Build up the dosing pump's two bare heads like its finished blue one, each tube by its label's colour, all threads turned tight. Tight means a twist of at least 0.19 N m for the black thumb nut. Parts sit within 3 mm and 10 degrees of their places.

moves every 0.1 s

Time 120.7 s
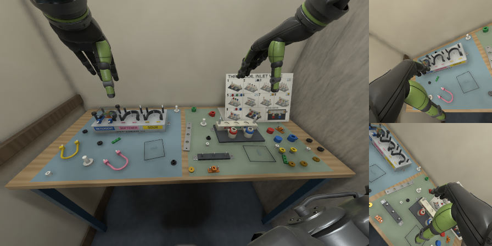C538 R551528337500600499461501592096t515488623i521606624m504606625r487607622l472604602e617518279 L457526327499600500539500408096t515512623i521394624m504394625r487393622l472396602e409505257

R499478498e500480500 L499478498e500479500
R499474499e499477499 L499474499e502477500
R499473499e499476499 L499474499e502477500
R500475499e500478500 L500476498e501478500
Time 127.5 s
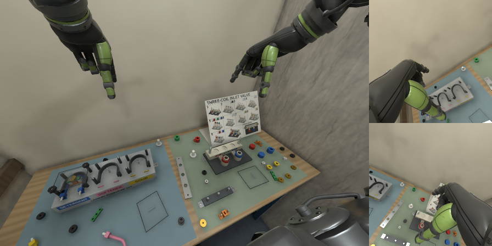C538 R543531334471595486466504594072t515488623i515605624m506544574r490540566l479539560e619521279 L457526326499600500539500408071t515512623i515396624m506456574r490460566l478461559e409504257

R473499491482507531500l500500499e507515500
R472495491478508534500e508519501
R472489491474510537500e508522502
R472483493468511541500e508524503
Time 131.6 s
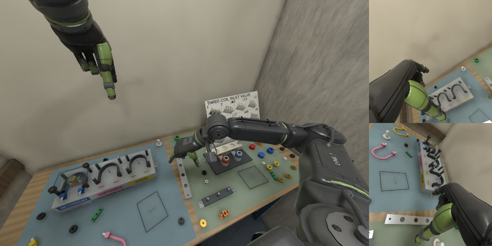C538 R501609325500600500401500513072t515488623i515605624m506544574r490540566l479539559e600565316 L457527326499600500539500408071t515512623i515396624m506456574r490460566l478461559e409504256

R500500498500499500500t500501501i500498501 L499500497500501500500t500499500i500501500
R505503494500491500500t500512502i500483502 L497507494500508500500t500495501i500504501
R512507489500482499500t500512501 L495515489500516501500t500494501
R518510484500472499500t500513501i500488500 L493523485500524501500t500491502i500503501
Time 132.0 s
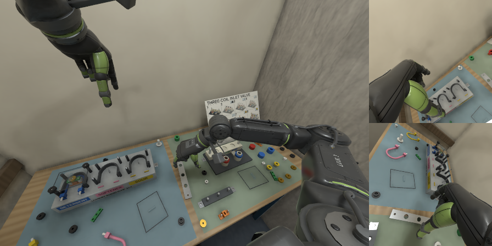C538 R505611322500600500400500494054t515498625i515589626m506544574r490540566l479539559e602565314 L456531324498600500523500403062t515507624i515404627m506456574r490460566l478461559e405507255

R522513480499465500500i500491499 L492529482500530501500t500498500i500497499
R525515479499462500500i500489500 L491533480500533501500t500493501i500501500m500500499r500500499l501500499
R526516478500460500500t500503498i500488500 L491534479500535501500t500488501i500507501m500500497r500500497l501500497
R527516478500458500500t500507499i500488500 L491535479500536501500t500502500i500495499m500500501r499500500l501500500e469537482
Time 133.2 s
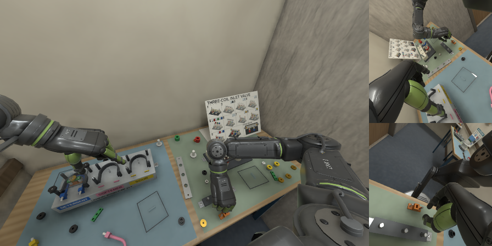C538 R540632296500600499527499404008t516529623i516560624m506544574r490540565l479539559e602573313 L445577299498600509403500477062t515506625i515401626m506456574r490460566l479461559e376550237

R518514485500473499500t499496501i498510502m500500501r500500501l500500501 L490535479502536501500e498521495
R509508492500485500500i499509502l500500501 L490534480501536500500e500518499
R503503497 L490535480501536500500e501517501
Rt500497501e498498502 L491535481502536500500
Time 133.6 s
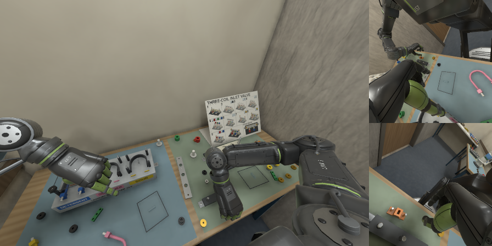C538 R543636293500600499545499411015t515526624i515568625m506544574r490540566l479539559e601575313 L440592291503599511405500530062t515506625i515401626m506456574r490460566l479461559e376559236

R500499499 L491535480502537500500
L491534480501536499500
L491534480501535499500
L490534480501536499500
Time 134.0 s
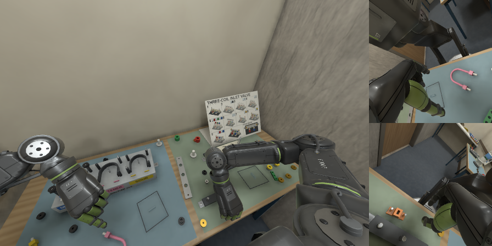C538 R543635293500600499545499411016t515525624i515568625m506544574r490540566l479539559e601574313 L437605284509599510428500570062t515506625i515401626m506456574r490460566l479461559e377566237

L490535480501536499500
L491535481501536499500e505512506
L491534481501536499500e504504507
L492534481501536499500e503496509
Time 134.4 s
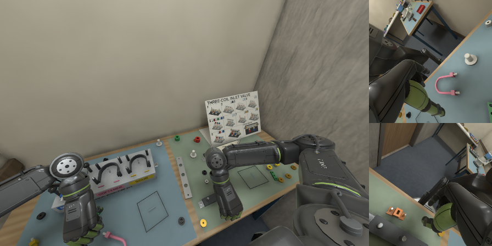C538 R543636293500600499544499410016t515525624i515568625m506544574r490540566l479539559e601574313 L433621275515599504475500597062t515506625i515401626m506456574r490460566l479461559e379572240

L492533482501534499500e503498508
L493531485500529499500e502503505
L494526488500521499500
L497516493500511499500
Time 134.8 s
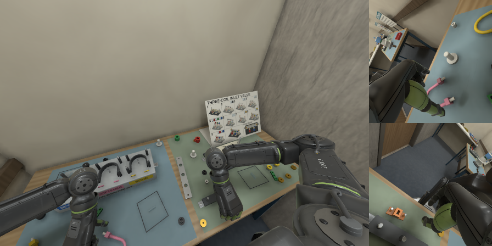C538 R543636293500600499544499410016t515525624i515568625m506544574r490540566l479539559e601574313 L430636268517599497519499598062t515506625i515401626m506456574r490460566l479461559e380572242

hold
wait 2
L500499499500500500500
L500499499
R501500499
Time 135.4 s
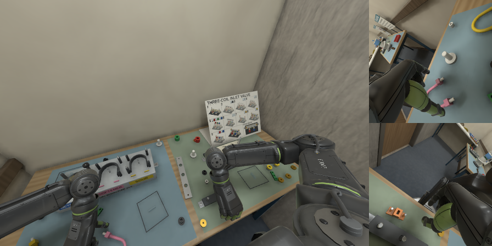C538 R543636293500600499544499410016t515525624i515568625m506544574r490540566l479539559e601574313 L430636268517598497520500598062t515506625i515401626m506456574r490460566l479461559e380573242

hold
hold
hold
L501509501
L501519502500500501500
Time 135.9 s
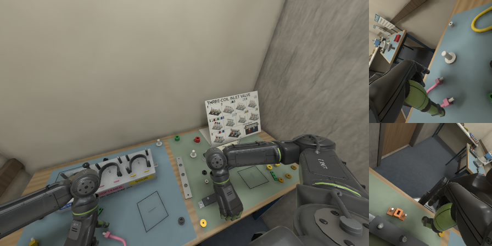C538 R543636293500600499544499410016t515525624i515568625m506544574r490540566l479539559e601574313 L430638269517598497520500598062t515506625i515401626m506456574r490460566l479461559e380574242

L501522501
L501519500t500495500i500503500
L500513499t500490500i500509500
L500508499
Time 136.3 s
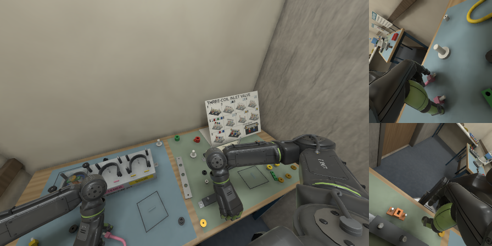C538 R543636293500600499544499410016t515525624i515568625m506544574r490540566l479539559e601574313 L430646269517599496520500598054t515500625i515406627m506456574r490460566l479461559e382578243

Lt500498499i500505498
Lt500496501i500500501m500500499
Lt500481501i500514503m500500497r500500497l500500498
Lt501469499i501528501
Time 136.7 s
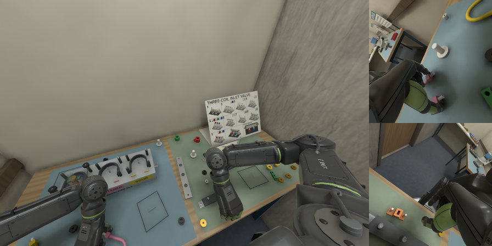C538 R543636293500600499544499410016t515525624i515568625m506544574r490540566l479539559e601574313 L430647269517599497520500598050t515497625i515407627m506456573r490460565l479461559e382578243

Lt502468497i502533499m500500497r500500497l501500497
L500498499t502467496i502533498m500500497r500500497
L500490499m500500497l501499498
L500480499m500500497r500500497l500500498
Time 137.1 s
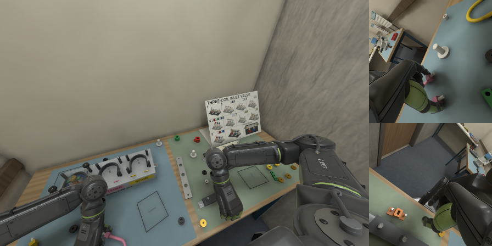C538 R543636293500600499544499410016t515525624i515568625m506544574r490540566l479539559e601574313 L430646269517599497520500598048t515496625i515410627m506456569r490460561l479460556e382578243

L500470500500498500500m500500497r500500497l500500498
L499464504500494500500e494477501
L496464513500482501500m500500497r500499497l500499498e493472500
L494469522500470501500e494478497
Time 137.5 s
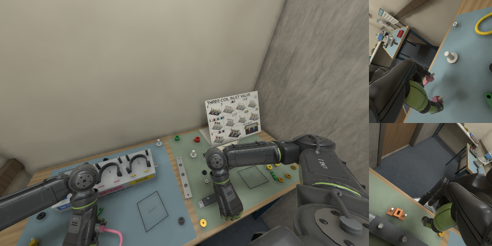C538 R543636293500600499544499410016t515525624i515568625m506544574r490540566l479539559e601574313 L430632272516599499508500600048t515496625i515409627m506456566r491460558l479460553e379569243

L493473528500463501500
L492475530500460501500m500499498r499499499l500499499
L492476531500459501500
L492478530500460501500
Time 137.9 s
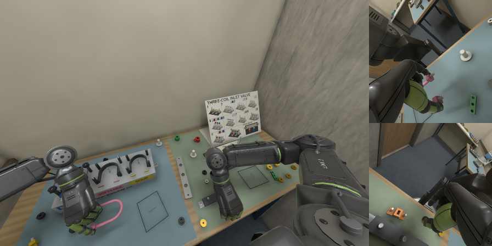C538 R543636293500600499544499410016t515525624i515568625m506544574r490540566l479539559e601574313 L426620285512599507451500587049t515496625i515409627m506455563r490458557l478459552e378564240

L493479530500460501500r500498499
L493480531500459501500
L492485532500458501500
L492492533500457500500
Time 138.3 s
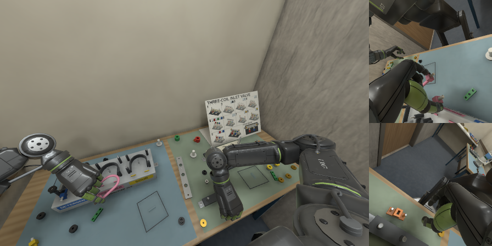C538 R543636293500600499544499410016t515525624i515568625m506544574r490540566l479539559e601574313 L423613300505599512410499543049t515496625i515409627m506455563r490457556l478458551e376562237

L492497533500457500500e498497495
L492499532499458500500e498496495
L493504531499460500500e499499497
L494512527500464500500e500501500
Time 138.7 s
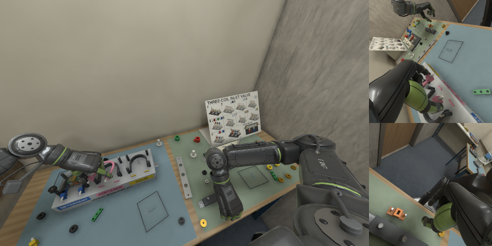C538 R544636293500600499544499410016t515525624i515568625m506544574r490540566l479539559e601574313 L419613314498599511402500482049t515496625i515409627m506455563r490457556l478458551e376562235

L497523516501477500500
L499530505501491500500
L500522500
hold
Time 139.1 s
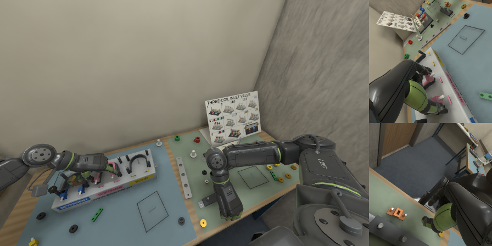C538 R543636293500600499544499410016t515525624i515568625m506544574r490540566l479539559e601574313 L417623319496599510408500461049t515496625i515409627m506455563r490457556l478458551e376565235

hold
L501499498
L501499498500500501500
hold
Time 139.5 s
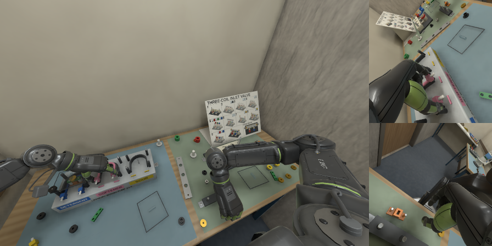C538 R543636293500600499544499410016t515525624i515568625m506544574r490540566l479539559e601574313 L417623319495599510408500461049t515496625i515409627m506455563r490457556l478458551e376565235

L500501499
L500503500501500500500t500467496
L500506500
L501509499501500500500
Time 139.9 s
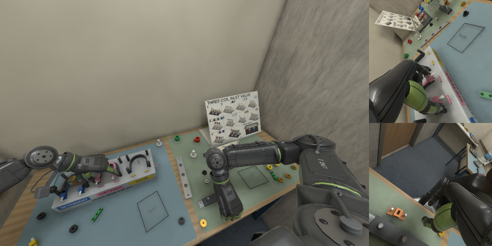C538 R543636293500600499544499410016t515525624i515568625m506544574r490540566l479539559e601574313 L417624319495599511408500461049t514496625i515410627m506455563r490457556l478458551e376566235

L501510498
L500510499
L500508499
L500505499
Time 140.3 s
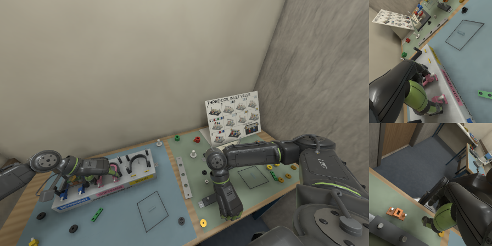C538 R543636293500600499544499410016t515525624i515568625m506544574r490540566l479539559e601574313 L417629319495599511408500461049t514496625i515410627m506455563r490457556l478458551e376568235

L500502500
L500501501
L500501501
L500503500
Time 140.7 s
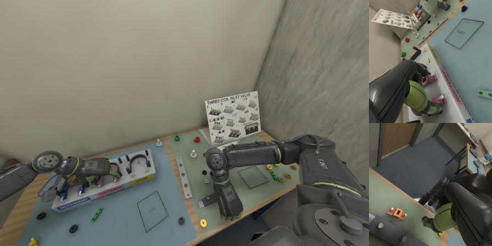C538 R543636293500600499544499410016t515525624i515568625m506544574r490540566l479539559e601574313 L417630319495599511408500461049t514496625i515410627m506455563r490457556l478458551e377568236

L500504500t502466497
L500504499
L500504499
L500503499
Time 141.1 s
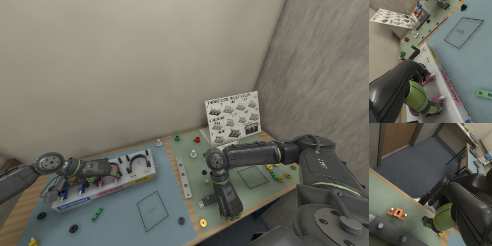C538 R543636293500600499544499410016t515525624i515568625m506544574r490540566l479539559e601574313 L417632319495599512408500461049t515496625i515410627m506455563r490457556l478458551e377569236

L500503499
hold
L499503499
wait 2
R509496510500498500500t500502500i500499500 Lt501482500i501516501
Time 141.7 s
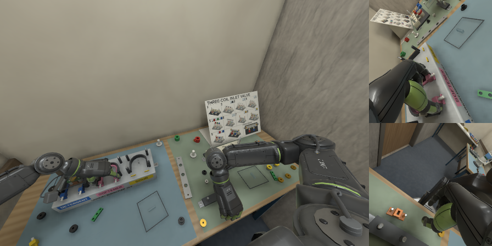C538 R543636293500600499544499410016t515525624i515568625m506544574r490540566l479539559e601574314 L417632320495599512408500461049t514497625i515410627m506455563r490457556l478458551e377569236

R518494521500496500500 L499502499t499500500i500501500
R523496527500495500500t500501500 L499501499t500501500i500499500
R523500526500495500500
R515501516 L500499499
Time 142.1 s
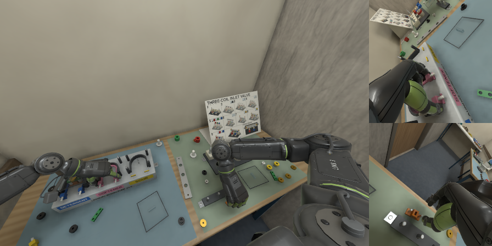C538 R552635304500600498550499414014t515526624i515567625m506544574r490540566l479539559e606570310 L417632319495599512408500461053t515499625i515407627m506455563r490457556l478458551e377569236

L500495499
R500499499 L500483498e498491499
L499470497500501499500i500502500e497485499
L497461489500503499500i500503500
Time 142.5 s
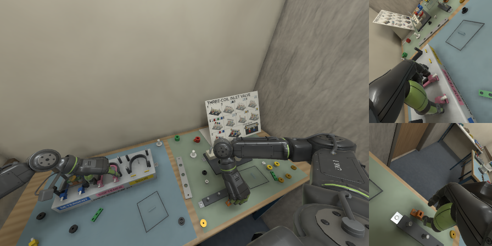C538 R553635305500600498551499414014t515526624i515567625m506544574r490540566l479539559e607570309 L417626319496599512408500462052t515498625i515408627m506455563r490457556l478458551e376566235

L493461477499506500500t501497500i500493499m500501511r500503510l501502508
L486477460498510500500t501491499
L480496447498513499500t500491500r500502508
L477509440497515499500t500491500i500497499m500500503
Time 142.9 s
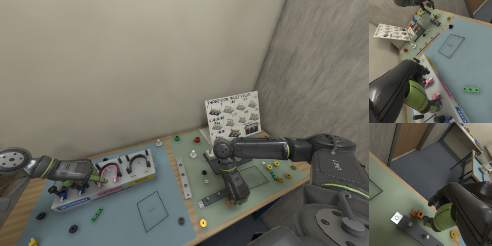C538 R553635305500600499551499414014t515526624i515567625m506544574r490540566l479539559e606570309 L411616304497599511403500475047t515491625i515401626m506456573r490460565l479461559e372562222

L477513439497516500500t500490500i500497499
L478514439497516500500t500491500
L478514440497515500500t500492500
L479514440497515500500t500492500
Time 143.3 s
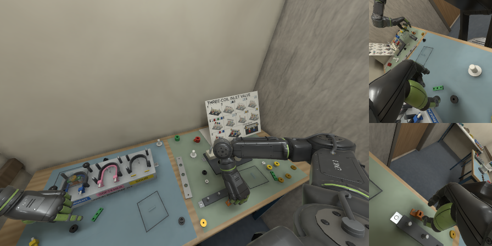C538 R553635305500600499551499414014t515526624i515567625m506544574r490540566l479539559e607570310 L402622278499600508400500497036t515480625i515401626m506457574r490460566l479461559e372561204

L479514440496515500500t500500499i500502500
L478513440496515500500t501491497i500515502m500500498r500500498l500500498
L479513441497515500500t500499500i500506499m500499500r499500500l500501500
L479513441497515501500t500501501i500501498m500500501r500500501
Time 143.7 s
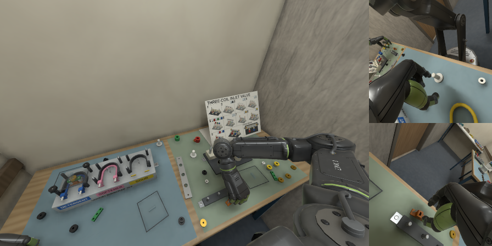C538 R553635305500600499551499414014t515526624i515567625m506544574r490540566l479539559e607570310 L393628253501600504402500519023t516473623i515413628m506456573r490460565l479461558e375557189

L479514443497515501500t499503501i500497497m500500501r500500501l500500501
L483515451498513501500t500499500i500506499
L487516463498510501500i500511500
L493510479t500498500i500512500
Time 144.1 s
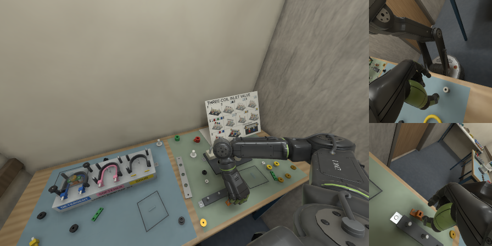C538 R553635305500600499551499414014t515526624i515567625m506544574r490540566l479539559e606570310 L385635232500600501407500537023t515475624i515417626m506456574r490460566l478461559e378554180

Li500512500
Li500512500
Lt501488497i501512498m500500498r500500499l500500499
L501499500t500499500i500505500m499500500r500499500l501500500
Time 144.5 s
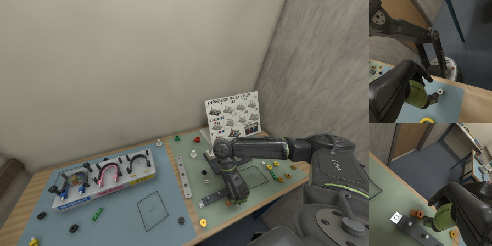C538 R553635305500600499551499414014t515526624i515567625m506544574r490540566l479539559e607570310 L385636230500600500408500538012t515471624i516432625m506456574r490460566l478461559e379553179

Lt501493498i501509498m500500499r500500499l501500500
Lt499505501i499498500m500500501r500500501
L501498499t499505501i499498500
Li499496501
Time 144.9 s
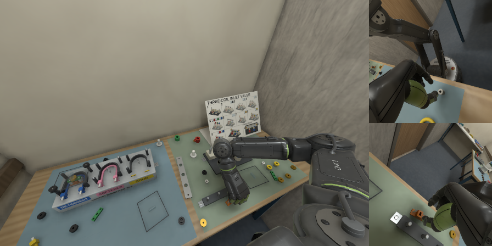C538 R553635305500600499551499414014t515526624i515567625m506544574r490540566l479539559e607570310 L385636230500600500408500538011t515471624i515434625m506456574r490460566l479461559e379553179

Lt500503501
L501499500
hold
R501505500
R501515500501500500500
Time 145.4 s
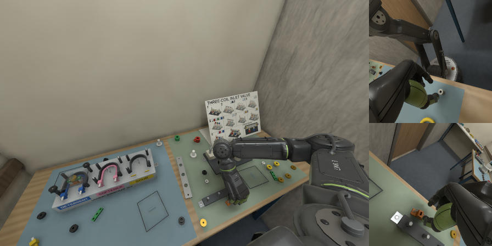C538 R553637306500600499551499414014t515526624i515567625m506544574r490540566l479539559e606570310 L385636230500600500408500538014t515474625i515433625m506456574r490460566l479461559e379553179

R501521500
R501521499
R501517499t500505500i500495500
R501511499500500501500
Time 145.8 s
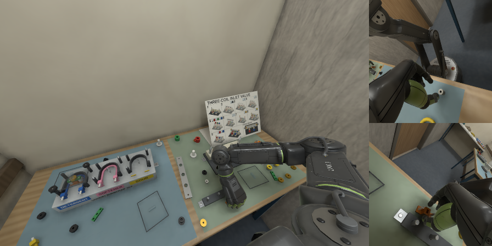C538 R553645305500600499551499414011t515529625i516565626m506544574r490540566l479539559e605573310 L385636230500600500408500538014t515474625i515433625m506456574r490460566l479461559e379553179

R501505500t500505500i500495500
R501502500t500505500i500494500
Rt500505500i500494500
Rt500504499i500496499
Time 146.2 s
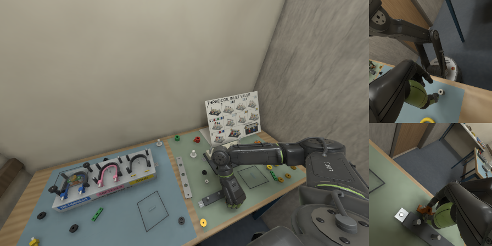C538 R553646306500600499551500414006t515532625i515561626m506544574r490540566l479539559e605574310 L385636230500600500408500538014t515474625i515433625m506456574r490460566l479461559e379553179

R501494499t501510496i502490496m500500498r500500498l500500498
R501486499t502516494i503484493m500500497r500500497l501500497
R498476500500502500500t502517494i503484494m500500497r500500497
R494467501500504500500t502517494i503484494m500500497r500500497l501501497
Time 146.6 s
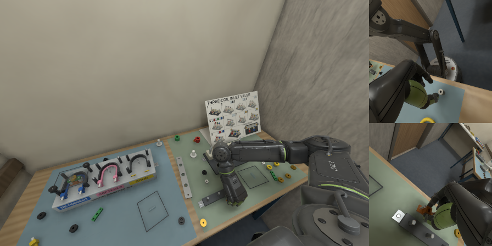C538 R552639306499600499549500413004t515533624i516560625m506544571r490540563l479539557e606572310 L385636230500600500408500538014t515474625i515433625m506456574r490460566l479461559e379553179

R480467503500513500500m500500497r500500497
R460475507500527500500m500500497r500500497l500500498
R445482511500537500500m500500497r500500497l500500498e478502519
R438486512500541500500e476502519
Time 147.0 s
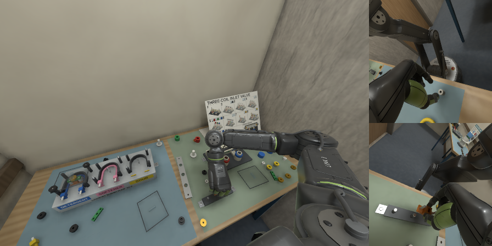C538 R534629309500600500510500400004t515533624i517560625m506544567r490540559l479540554e600571315 L385636230500600500408500538014t515474625i515433625m506456574r490460566l479461559e379553179

R436487512500542500500m500500497r500501497l500501498
R436488511500543501500
R437488511501543501500m500500497l500501498
R438488511501542501500m500501498r499501499
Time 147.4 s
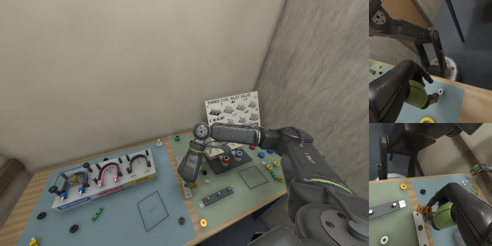C538 R510624313501600499456500410004t515533624i517560625m506544564r490541557l478541552e590573321 L385636230500600500408500538014t515474625i515433625m506456574r490460566l479461559e379553179

R437487511501543501500e476499513
R437487511501543501500e473496514
R437488511501543502500m500500499r500502499l500501500e468496514
R437488511501543502500
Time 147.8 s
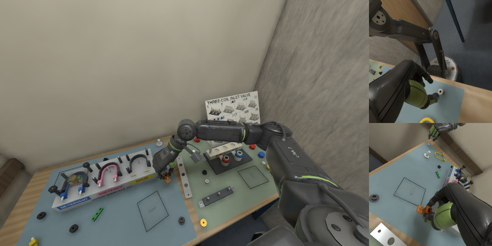C538 R479618318501600499408501461005t515533624i517560625m506545563r490543556l478542551e577572327 L385636230500600500408500538014t515474625i515433625m506456574r490460566l479461559e379553179

R437487511501543501500
R437487512501542501500
R436490512502543501500
R436494511502543501500
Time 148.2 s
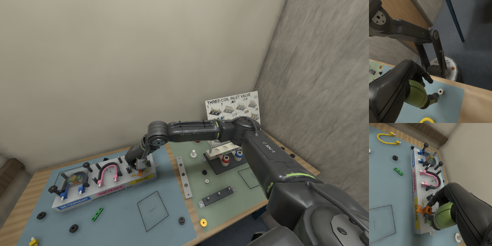C538 R452614322502600499403502523005t515533624i517560625m506545562r490543556l478542551e554570332 L385636230500600500408500538014t515474625i515433625m506456574r490460566l479461559e379553179

R436496512502543501500
R436498512502544501500
R438500511502542501500e420494476
R445501509502537501500t503517495e424484470
